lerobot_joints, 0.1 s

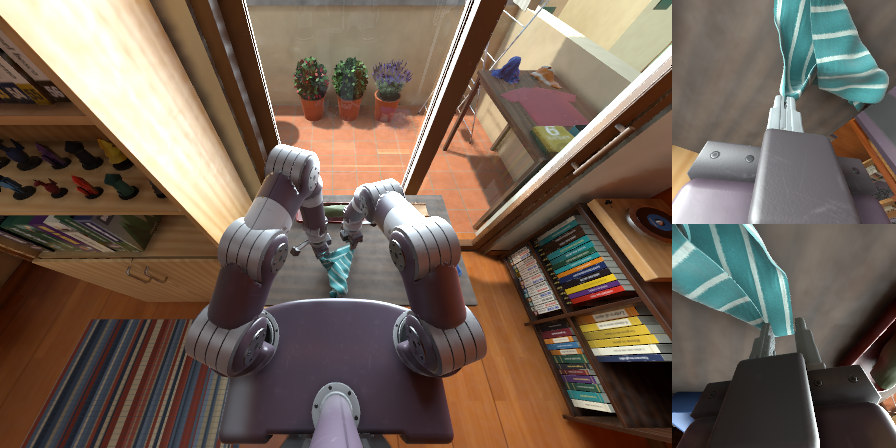R joints -17 55 42 59 0 24 -98, 463 -63 31, -1 -1 -100, 90 44 -1, 29. L joints -21 57 7 112 -3 4 -42, 384 64 90, 0 0 -100, -91 -41 0, 2. Torso joints 832. Base. Head 0 57. Camera 13 0 895, 54 0 -84, 0 -100 0
{"right_j1.pos": -17.5, "right_j2.pos": 55.3, "right_j3.pos": 42.3, "right_j4.pos": 59.2, "right_j5.pos": -0.5, "right_j6.pos": 23.6, "right_j7.pos": -98.2, "right_grip.pos": 31, "left_j1.pos": -21.3, "left_j2.pos": 56.7, "left_j3.pos": 7.0, "left_j4.pos": 112.3, "left_j5.pos": -2.7, "left_j6.pos": 3.7, "left_j7.pos": -41.8, "left_grip.pos": 2, "t1.pos": 832.4, "forward.pos": 0.0, "left.pos": 0.0, "turn_left.pos": 0.0, "pan.pos": 0.0, "tilt.pos": 57.4}

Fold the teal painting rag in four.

{"right_j1.pos": -17.8, "right_j2.pos": 57.0, "right_j3.pos": 42.1, "right_j4.pos": 58.2, "right_j5.pos": -0.4, "right_j6.pos": 23.1, "right_j7.pos": -97.9, "right_grip.pos": 31, "left_j1.pos": -21.3, "left_j2.pos": 56.7, "left_j3.pos": 7.0, "left_j4.pos": 112.3, "left_j5.pos": -2.7, "left_j6.pos": 3.7, "left_j7.pos": -41.8, "left_grip.pos": 3, "t1.pos": 832.4, "forward.pos": 0.0, "left.pos": -0.1, "turn_left.pos": 0.0, "pan.pos": -0.1, "tilt.pos": 57.4}
